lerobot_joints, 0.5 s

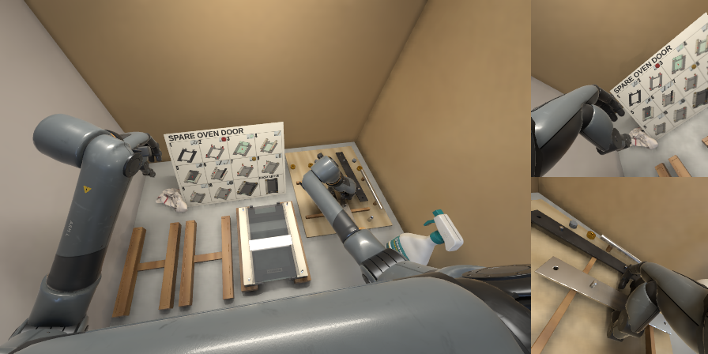R joints 11 14 -15 71 -18 -94 114, 496 -374 -8, 0 -1 -100, -16 -99 1, 25, tips 17 18 108, 27 75 109, 6 44 75, -13 40 67. L joints 7 31 -10 135 20 -97 29, 499 242 294, 0 0 -100, -100 1 0, 35, tips 17 -21 123, 26 -72 125, 6 -73 125, -13 -40 66. Torso joints 806. Base. Camera 121 -10 720, 57 -8 -82, -14 -99 0
{"right_j1.pos": 10.8, "right_j2.pos": 13.9, "right_j3.pos": -14.9, "right_j4.pos": 71.3, "right_j5.pos": -17.8, "right_j6.pos": -93.6, "right_j7.pos": 114.4, "right_grip.pos": 26, "right_thumb_x.pos": 16.9, "right_thumb_y.pos": 17.8, "right_thumb_z.pos": 107.8, "right_index_x.pos": 26.6, "right_index_y.pos": 75.2, "right_index_z.pos": 109.2, "right_middle_x.pos": 5.6, "right_middle_y.pos": 44.0, "right_middle_z.pos": 75.1, "right_ring_x.pos": -13.1, "right_ring_y.pos": 40.3, "right_ring_z.pos": 66.8, "left_j1.pos": 7.5, "left_j2.pos": 30.6, "left_j3.pos": -9.7, "left_j4.pos": 134.6, "left_j5.pos": 19.7, "left_j6.pos": -97.4, "left_j7.pos": 29.1, "left_grip.pos": 36, "left_thumb_x.pos": 16.7, "left_thumb_y.pos": -21.1, "left_thumb_z.pos": 123.3, "left_index_x.pos": 25.8, "left_index_y.pos": -72.2, "left_index_z.pos": 124.8, "left_middle_x.pos": 5.6, "left_middle_y.pos": -72.7, "left_middle_z.pos": 124.5, "left_ring_x.pos": -13.1, "left_ring_y.pos": -40.1, "left_ring_z.pos": 66.3, "t1.pos": 806.4, "forward.pos": 0.0, "left.pos": 0.0, "turn_left.pos": 0.0}

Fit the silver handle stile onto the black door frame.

{"right_j1.pos": 10.9, "right_j2.pos": 13.9, "right_j3.pos": -15.0, "right_j4.pos": 71.2, "right_j5.pos": -17.8, "right_j6.pos": -93.4, "right_j7.pos": 114.5, "right_grip.pos": 19, "right_thumb_x.pos": 16.9, "right_thumb_y.pos": 22.8, "right_thumb_z.pos": 107.8, "right_index_x.pos": 25.6, "right_index_y.pos": 70.2, "right_index_z.pos": 109.2, "right_middle_x.pos": 5.6, "right_middle_y.pos": 43.9, "right_middle_z.pos": 75.5, "right_ring_x.pos": -13.1, "right_ring_y.pos": 40.3, "right_ring_z.pos": 67.2, "left_j1.pos": 7.5, "left_j2.pos": 30.6, "left_j3.pos": -9.7, "left_j4.pos": 134.6, "left_j5.pos": 19.7, "left_j6.pos": -97.4, "left_j7.pos": 29.1, "left_grip.pos": 36, "left_thumb_x.pos": 16.6, "left_thumb_y.pos": -21.2, "left_thumb_z.pos": 123.3, "left_index_x.pos": 25.9, "left_index_y.pos": -73.1, "left_index_z.pos": 124.2, "left_middle_x.pos": 5.6, "left_middle_y.pos": -73.2, "left_middle_z.pos": 124.3, "left_ring_x.pos": -13.2, "left_ring_y.pos": -40.0, "left_ring_z.pos": 66.3, "t1.pos": 806.4, "forward.pos": 0.0, "left.pos": 0.0, "turn_left.pos": 0.0}
